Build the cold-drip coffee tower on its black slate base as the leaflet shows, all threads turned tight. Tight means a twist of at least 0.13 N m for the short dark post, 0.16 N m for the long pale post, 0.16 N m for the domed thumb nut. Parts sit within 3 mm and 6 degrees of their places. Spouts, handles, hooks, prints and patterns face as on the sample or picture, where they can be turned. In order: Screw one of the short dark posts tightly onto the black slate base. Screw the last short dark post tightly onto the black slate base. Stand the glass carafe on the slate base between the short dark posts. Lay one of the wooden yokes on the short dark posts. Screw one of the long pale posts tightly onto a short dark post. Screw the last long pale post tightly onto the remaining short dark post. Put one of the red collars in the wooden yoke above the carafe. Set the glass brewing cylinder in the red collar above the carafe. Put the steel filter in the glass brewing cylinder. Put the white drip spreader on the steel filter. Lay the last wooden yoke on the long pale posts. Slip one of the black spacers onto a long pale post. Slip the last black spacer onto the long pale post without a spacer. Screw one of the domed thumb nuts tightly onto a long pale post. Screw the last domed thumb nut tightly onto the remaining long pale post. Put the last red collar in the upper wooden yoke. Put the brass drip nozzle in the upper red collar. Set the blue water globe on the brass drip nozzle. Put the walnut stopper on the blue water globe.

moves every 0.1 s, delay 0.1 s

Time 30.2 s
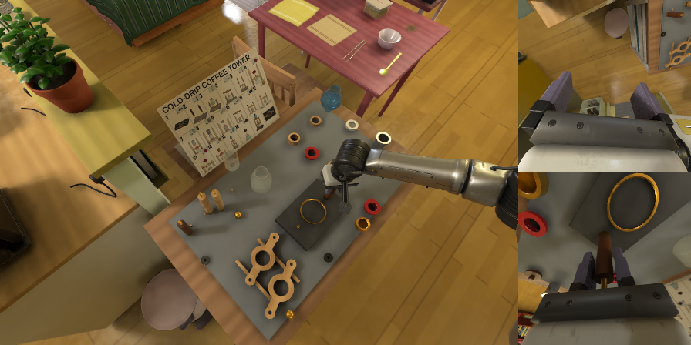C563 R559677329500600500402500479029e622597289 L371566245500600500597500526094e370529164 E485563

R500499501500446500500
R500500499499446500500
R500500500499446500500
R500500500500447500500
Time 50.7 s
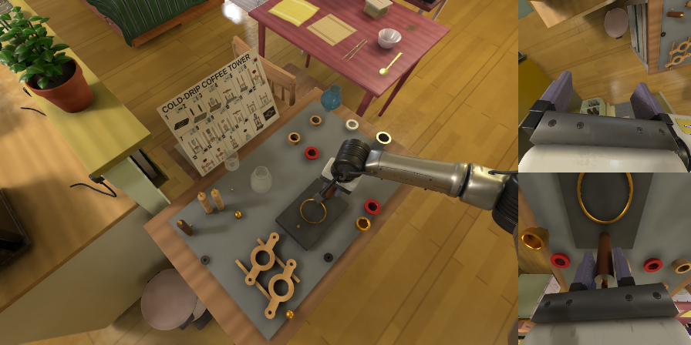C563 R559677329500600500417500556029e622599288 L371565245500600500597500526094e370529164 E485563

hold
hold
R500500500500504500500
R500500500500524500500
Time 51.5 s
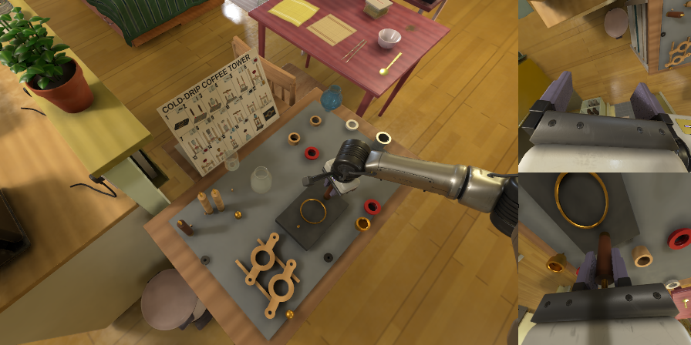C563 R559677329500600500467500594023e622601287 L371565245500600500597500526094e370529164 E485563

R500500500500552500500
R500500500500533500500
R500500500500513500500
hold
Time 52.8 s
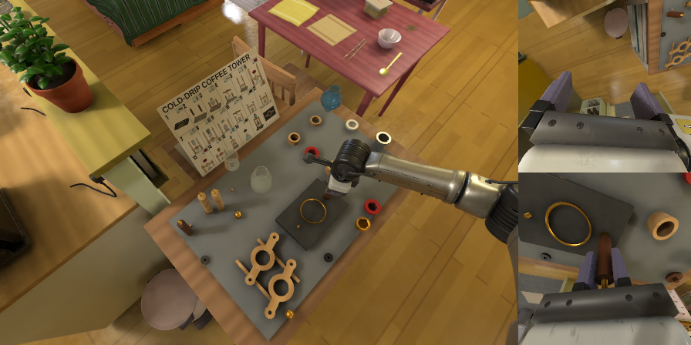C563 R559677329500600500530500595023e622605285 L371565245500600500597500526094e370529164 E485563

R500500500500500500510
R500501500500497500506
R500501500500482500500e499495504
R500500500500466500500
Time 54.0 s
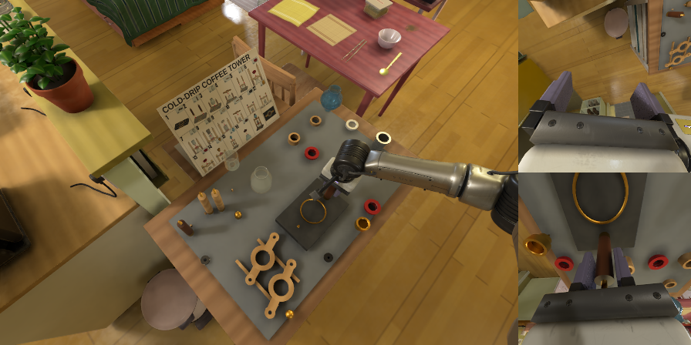C563 R559678329500600500420500560029e621600288 L371565245500600500597500526094e370529164 E485563

hold
R500500500500500500488
hold
hold
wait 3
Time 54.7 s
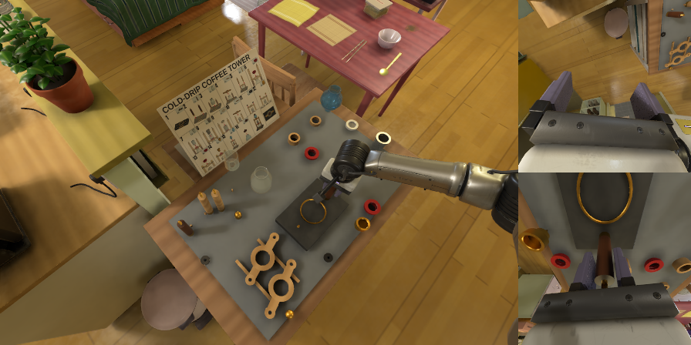C563 R559678329500600500418500557029e621599288 L371566245500600500597500526094e370529164 E485563

hold
hold
R500500500500504500500
R500500500500523500500
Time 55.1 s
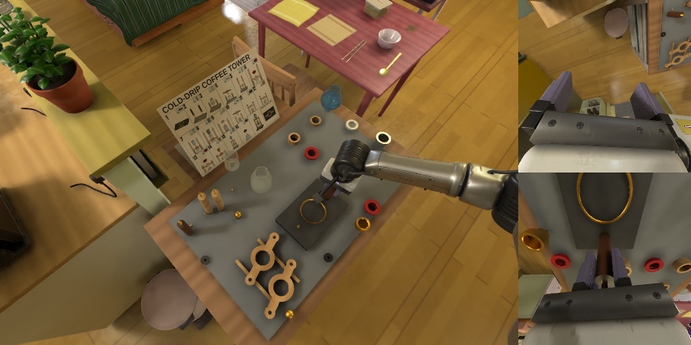C563 R559678329500600500418500558023e621599288 L371566245500600500597500526094e370529164 E485563

R500500500500543500500
R500500500500553500500
R500500500500556500500
R500500500500557500500e500506497
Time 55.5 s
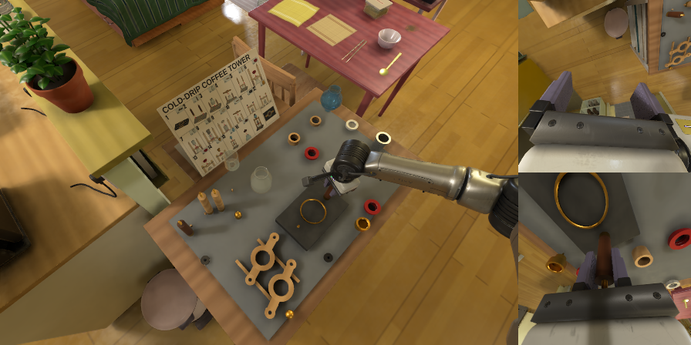C563 R559678329500600500467500595023e622602287 L371566245500600500597500526094e370529164 E485563

R500500500500552500500
R500500500500533500500
hold
R500500500500502500500
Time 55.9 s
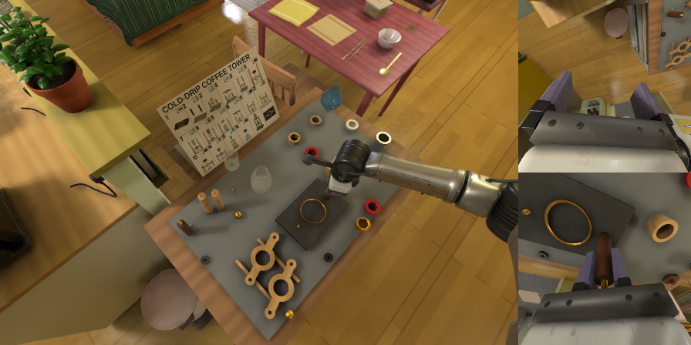C563 R559678329500600500527500596023e622604285 L371565245500600500597500526094e370529164 E485563

R500500500500500500490
hold
hold
R500500500500501500500
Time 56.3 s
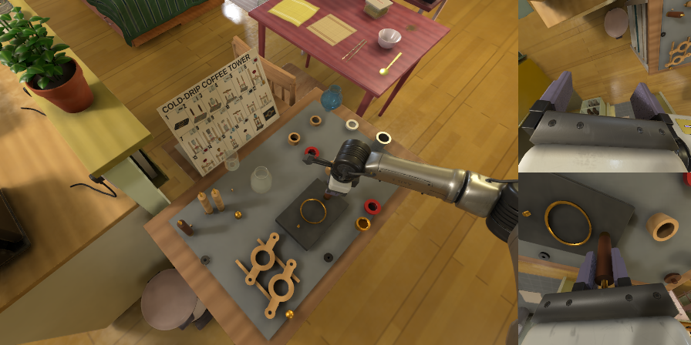C563 R559678329500600500528500596023e622604285 L371565245500600500597500526094e370529164 E485563

R500500500500502500500
R500500500500502500500
R500500500500502500500
R500500500500502500500
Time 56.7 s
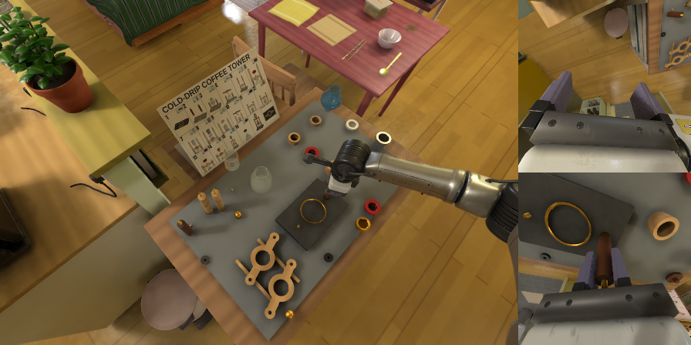C563 R559678329500600500530500595023e622604285 L371565245500600500597500526094e370529164 E485563

hold
hold
R500500500500500500510
R500501500500497500506
R500501500500482500500
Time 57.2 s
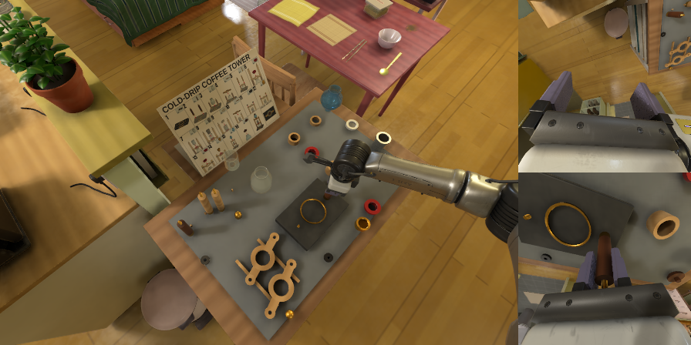C563 R559678329500600500531500595023e622604285 L371565245500600500597500526094e370529164 E485563

R500501500500466500500
R500500501500459500500
R500499501500457500500
R500500500500457500500e500492505
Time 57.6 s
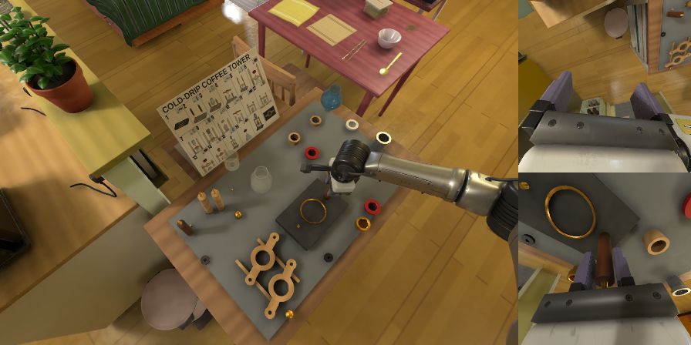C563 R559678329500600500491500600029e622603286 L371565245500600500597500526094e370529164 E485563

R500500500500457500500
R500500500500457500500
R500500500500460500500
R500500500500474500500
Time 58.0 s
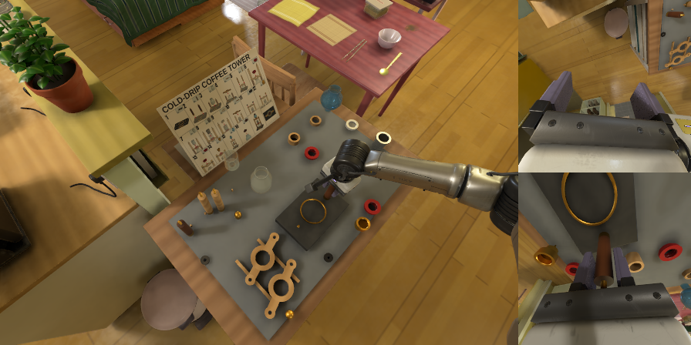C563 R559678329500600500433500574029e621600288 L371565245500600500597500526094e370529164 E485563

hold
hold
R500500499500500500488
hold
hold
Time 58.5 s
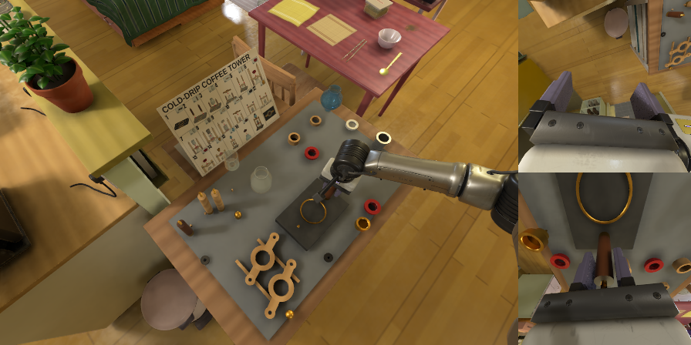C563 R559678329500600500418500557029e621599288 L371565245500600500597500526094e370529164 E485563

hold
hold
hold
R500500501500504500500
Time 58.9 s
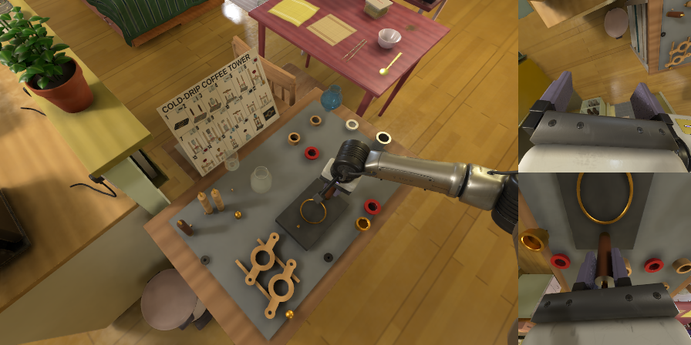C563 R559678329500600500418500557023e621599288 L371565245500600500597500526094e370529164 E485563

R500500501500523500500
R500500500500544500500e500504497
R500500500500554500500
R500500501500555500500
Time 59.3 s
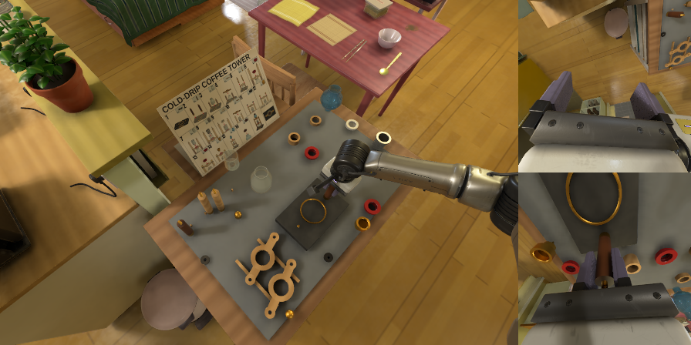C563 R559678329500600500441500580023e622601287 L371565245500600500597500526094e370529164 E485563

R500500500500556500500
R500500500500553500500e501506496
R500500500500534500500
R501500500500513500500
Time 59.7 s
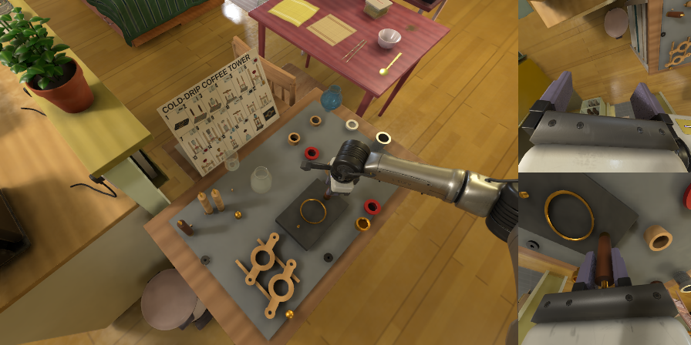C563 R559678329500600500516500599024e622604285 L371566245500600500597500526094e370529164 E485563

hold
R500500500500501500490
hold
hold
R500500500500501500500
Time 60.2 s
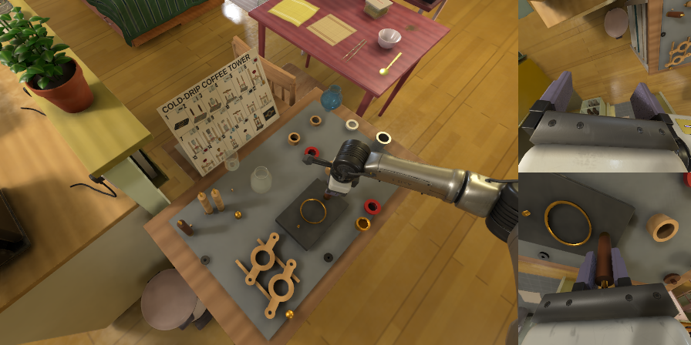C563 R559678329500600500527500596023e622604285 L371565245500600500597500526094e370529164 E485563

R500500500500503500500
R500500500500504500500
R500500500500504500500
hold
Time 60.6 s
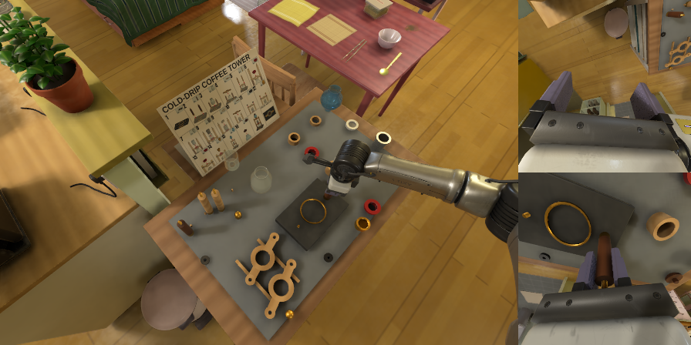C563 R559678329500600500529500596023e622604285 L371565245500600500597500526094e370529164 E485563

hold
R500500500500503500500
R500500500500504500500
hold
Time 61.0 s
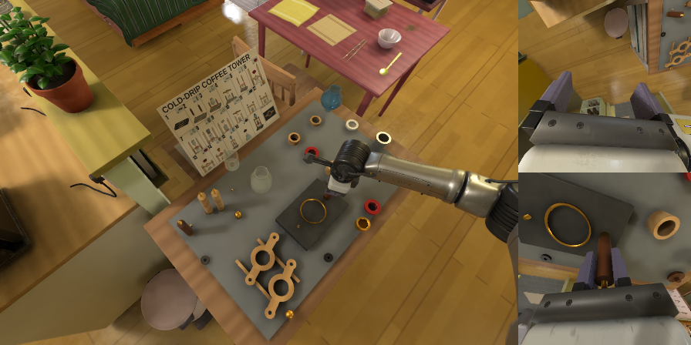C563 R559678329500600500532500595023e622604285 L371565245500600500597500526094e370529164 E485563

hold
R500500500500501500510
hold
hold
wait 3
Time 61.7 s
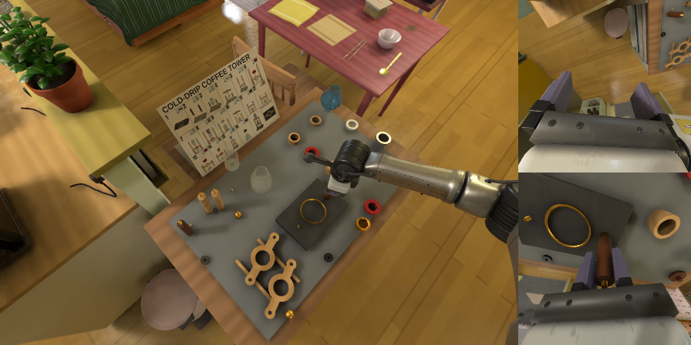C563 R559678329500600500533500594030e622604285 L371565245500600500597500526094e370529164 E485563

hold
hold
R500494500
R500487500
R500476501
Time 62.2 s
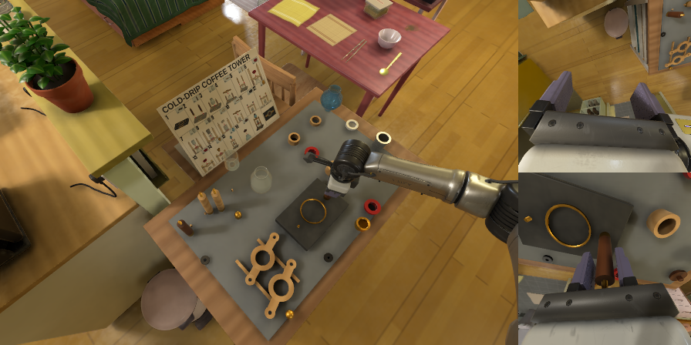C563 R559677329500600500534500594033e622604285 L371565245500600500597500526094e370529164 E485563

R500468501500500500506
R498464500500498500500
R495466498500495500500
R488475497500487500500
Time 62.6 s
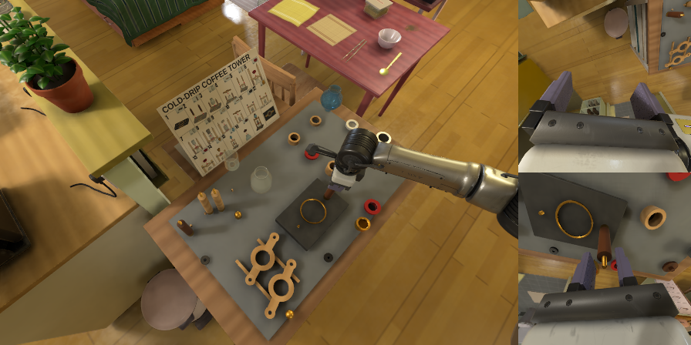C563 R558665329500600500533500595033e625599285 L371565245500600500597500526094e370529164 E485563

R481485495500480500500
R472494493499472500500e485499513
R467499492499465500500e480501516
R464501492500462500500e477503516
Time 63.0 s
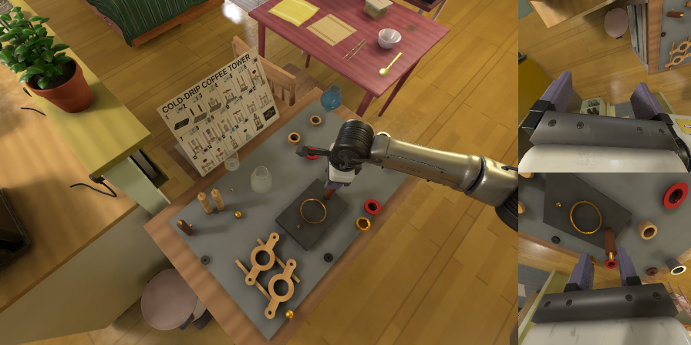C563 R551657327500600500505500600039e622597289 L371565245500600500597500526094e370529164 E485563

R464502490500461500500
R463501491500460500500
R463501491500460500500
R463501490500461500500
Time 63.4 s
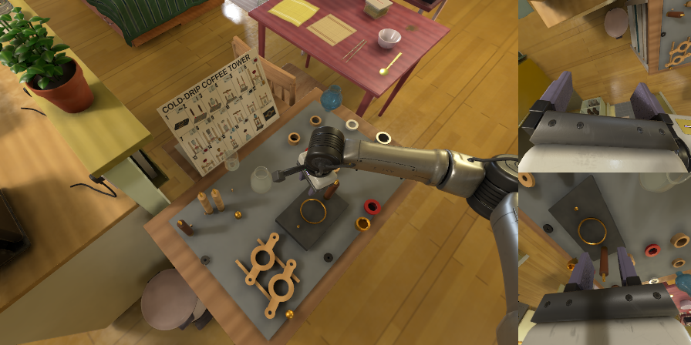C563 R535658323500600500449500586039e611599296 L371565245500600500597500526094e370529164 E485563

R463501490500461500500
R463501491500460501500
R463501491500460501500e468497514
R463501491500461500500
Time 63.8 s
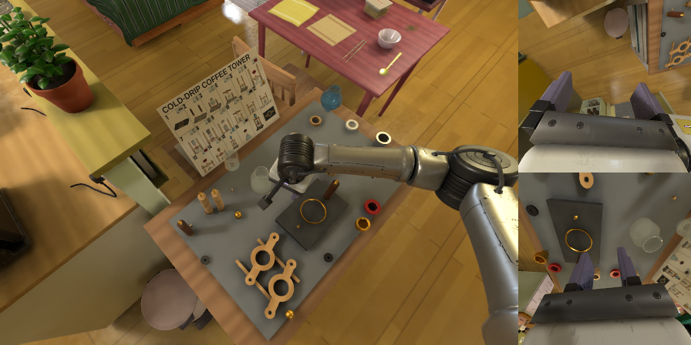C563 R519658319500600500410500543039e598600301 L371565245500600500597500526094e370529164 E485563

R463501491500460500500
R463501490500460500500
R464501491500461500500
R463501491500461500500
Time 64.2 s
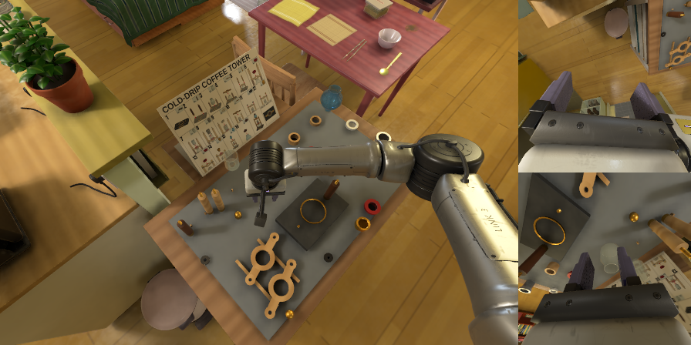C563 R503659315500600500401500486039e583599306 L371565245500600500597500526094e370529164 E485563

R463501491500460500500
R463501490500460501500
R463501490500460501500
R463501491500461500500
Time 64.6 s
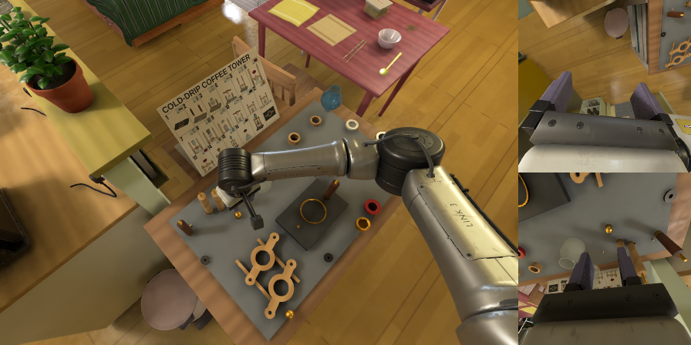C563 R488659311500600500426500433039e568598309 L371565245500600500597500526094e370529164 E485563

R463501491500461500500
R464501490500460500500
R464501491500460500500
R463501491500460501500
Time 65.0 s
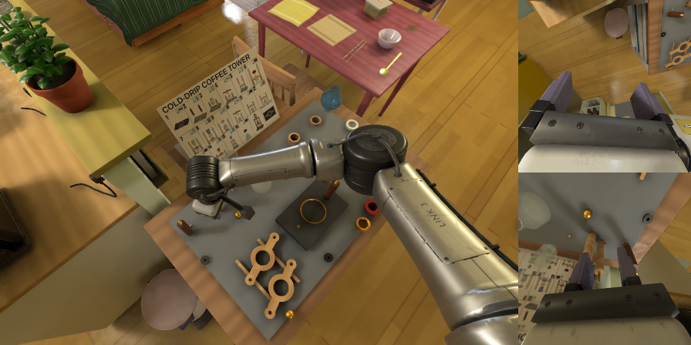C563 R472660307500600500475500403039e551596308 L371565245500600500597500526094e370529164 E485563

R463501490500460501500
R464501491500462500500
R466502492500464500500
R472505493500469500500
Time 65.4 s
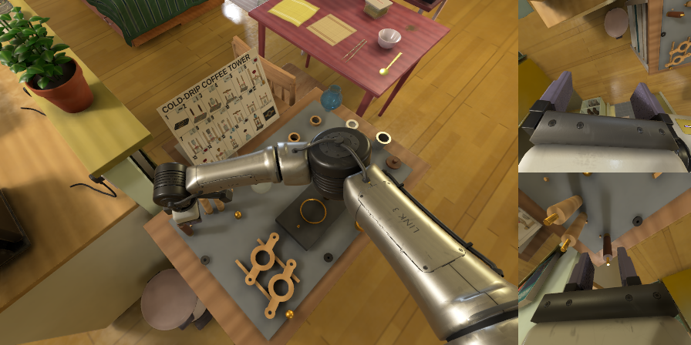C563 R456660303500600500533500406039e535594304 L371565245500600500597500526094e370529164 E485563

R479509494500476500500
R487512497500485500500
R493513498500492501500
R498509499
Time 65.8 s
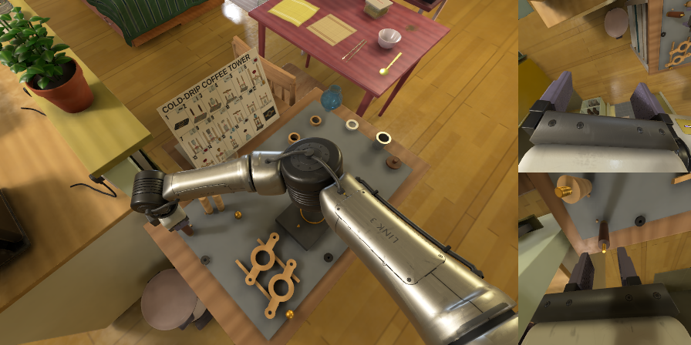C563 R446664301501600500564499423039e525595299 L371565245500600500597500526094e370529164 E485563

hold
hold
hold
hold
R500505501
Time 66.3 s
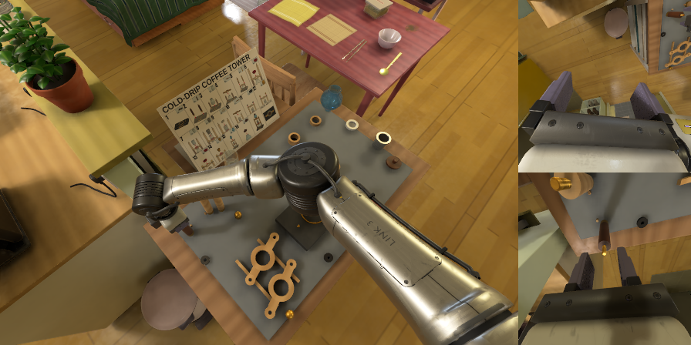C563 R446666300500600500566500425039e524596299 L371565245500600500597500526094e370529164 E485563

R500512501
R500521500
R500528499
R500530499
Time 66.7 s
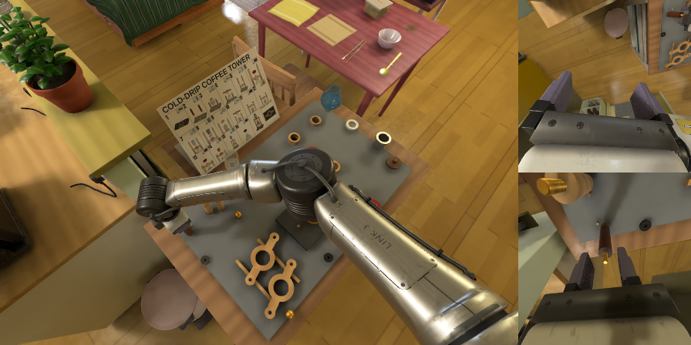C563 R446673301500600500566500425039e523599297 L371565245500600500597500526094e370529164 E485563

R500527500
R500520501
R500513499
R500506500
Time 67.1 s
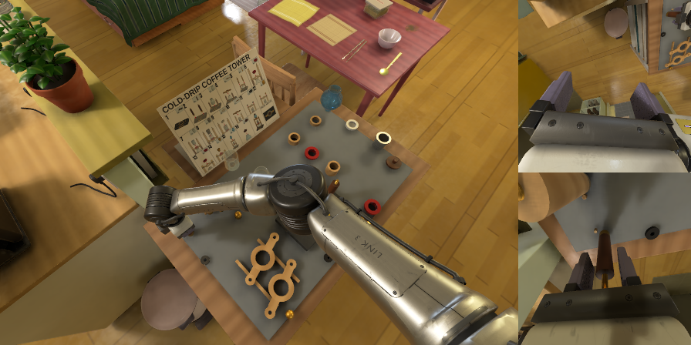C563 R446683301500600500566500425039e521605292 L371565245500600500597500526094e370529164 E485563

hold
hold
R500500500500500500476
hold
hold
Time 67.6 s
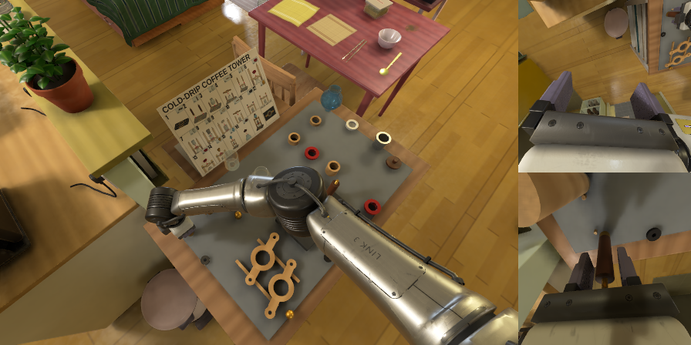C563 R446684301500600500566500425039e521605292 L371565245500600500597500526094e370529164 E485563

hold
hold
hold
hold
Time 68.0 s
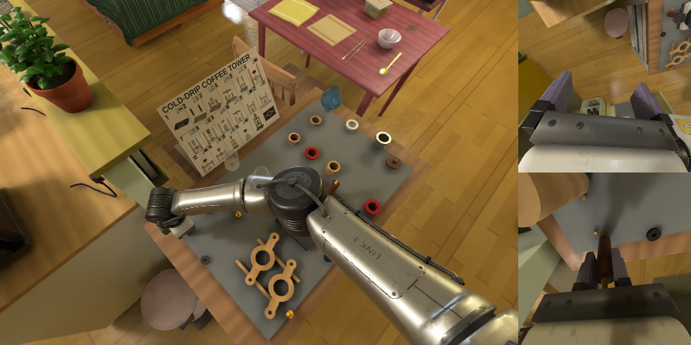C563 R446684301500600500566500425023e521605292 L371565245500600500597500526094e370529164 E485563

hold
R500495500
R500488500
R503480501500498500500
R509476501500494500500
R522478501500484500500
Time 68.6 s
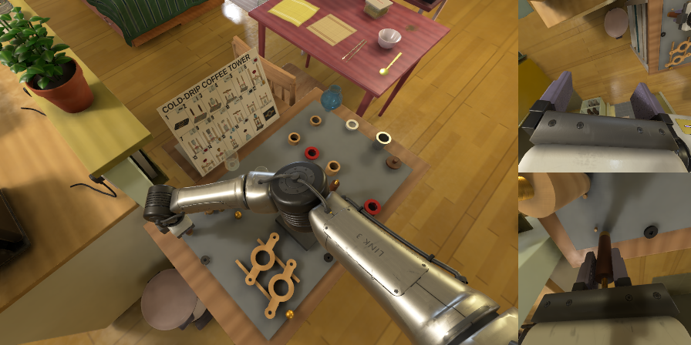C563 R446679301500600500567500426023e522603294 L371565245500600500597500526094e370529164 E485563

R535483502500475500500
R546490502500468499500
R552494502500464499500
R554495502499462500500
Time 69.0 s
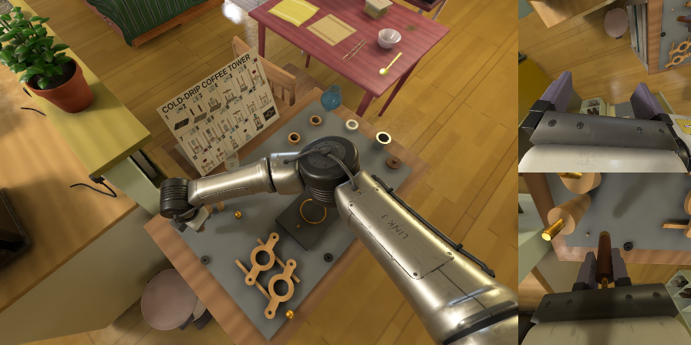C563 R460672301500600500587500452023e536597304 L371565245500600500597500526094e370529164 E485563

R555495502499461500500
R555496502500461499500
R555496502500461499500
R554496502500461500500
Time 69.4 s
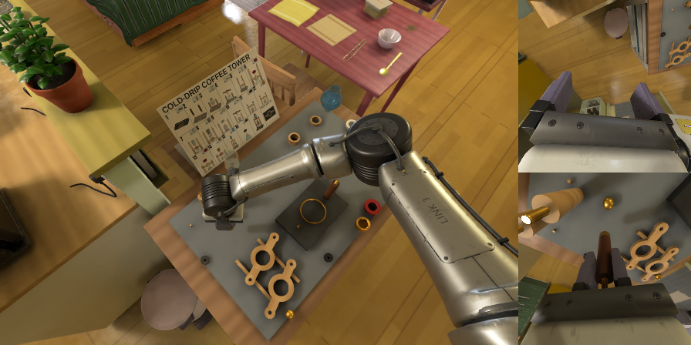C563 R483670302500600500600500506023e557590311 L371565245500600500597500526094e370529164 E485563

R554495503500462500500
R554495503500462499500
R554495502499462499500
R553496502499463499500e542476497
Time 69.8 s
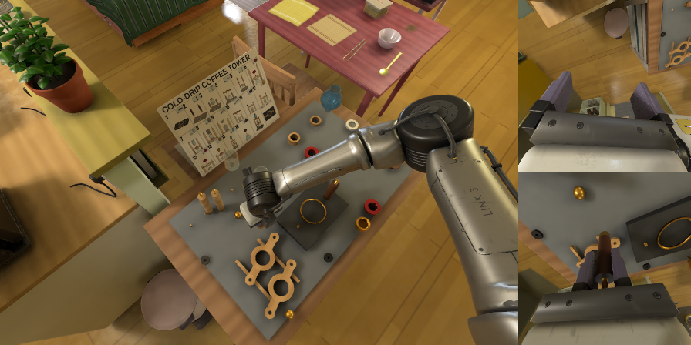C563 R506668303500600501581500559023e577582313 L371565245500600500597500526094e370529164 E485563

R551497502500464500500
R543501502500469500500
R534506501500475500500
R520510501500485500500
